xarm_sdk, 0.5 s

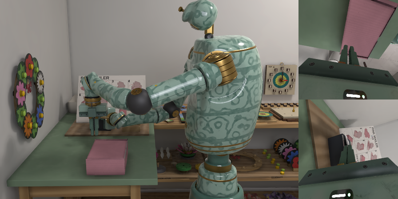R 577 -307 107, 57 -81 -13, -1 -16 99, 0. L 545 102 155, -1 1 -100, -100 0 1, 7. Base. Camera 315 1429 600, 0 -97 -22, -100 0 -1
right.set_servo_cartesian([576.5, -306.8, 107.4, 97.3, -5.8, 34.2])
right.set_gripper_position(2)
left.set_servo_cartesian([544.7, 102.1, 155.1, 179.6, 0.4, -89.7])
left.set_gripper_position(51)
base.move(0.0, 0.0, 0.0)

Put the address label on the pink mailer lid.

right.set_servo_cartesian([557.0, -206.4, 143.6, 97.5, -6.4, 54.8])
right.set_gripper_position(1)
left.set_servo_cartesian([544.8, 103.1, 155.5, 179.6, 0.3, -89.7])
left.set_gripper_position(64)
base.move(0.0, 0.2, 0.0)
